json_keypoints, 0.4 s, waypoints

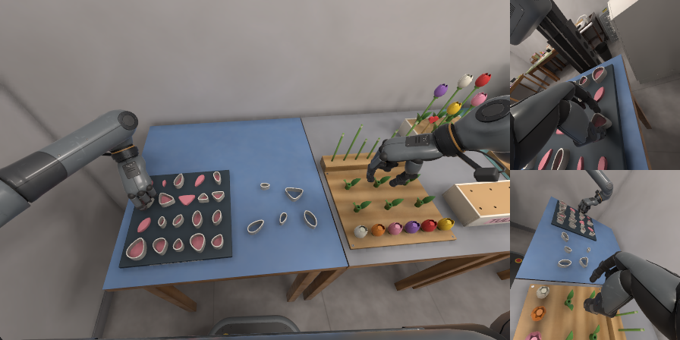R 436 -322 174, -2 0 -100, 45 89 0, 19, tips 16 22 124, 26 71 125, 6 44 75, -13 40 67. L 476 314 35, 0 0 -100, 88 48 0, 15, tips 17 -25 123, 25 -67 125, 6 -45 65, -13 -43 58. Base. Head -2 52. Camera 125 -2 617, 61 -2 -79, -3 -100 0
{"right": {"points": [437.8, -322.2, 293.5, 427.1, -339.1, 173.6, 444.9, -304.2, 173.5], "thumb": [16.2, 21.6, 123.8], "index": [25.7, 70.8, 125.3], "middle": [5.6, 43.7, 74.6], "ring": [-13.1, 40.2, 66.6]}, "left": {"points": [475.3, 313.7, 155.3, 490.7, 322.0, 35.3, 460.4, 305.4, 35.3], "thumb": [17.1, -24.7, 123.4], "index": [25.3, -66.9, 124.5], "middle": [5.6, -44.8, 65.4], "ring": [-13.5, -42.5, 58.2]}, "base": [0.0, 0.0, 0.000], "head": [-0.030, 0.909]}

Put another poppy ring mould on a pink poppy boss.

{"right": {"points": [437.8, -322.4, 293.5, 427.0, -339.3, 173.6, 444.9, -304.3, 173.5], "thumb": [16.3, 21.2, 123.8], "index": [25.2, 70.9, 125.3], "middle": [5.6, 43.8, 73.9], "ring": [-13.2, 40.4, 66.4]}, "left": {"points": [475.3, 313.8, 155.5, 492.5, 323.1, 35.5, 458.6, 304.4, 35.5], "thumb": [17.1, -22.3, 123.4], "index": [25.4, -69.3, 124.5], "middle": [5.6, -44.8, 65.3], "ring": [-13.3, -42.4, 58.5]}, "head": [-0.033, 0.908]}
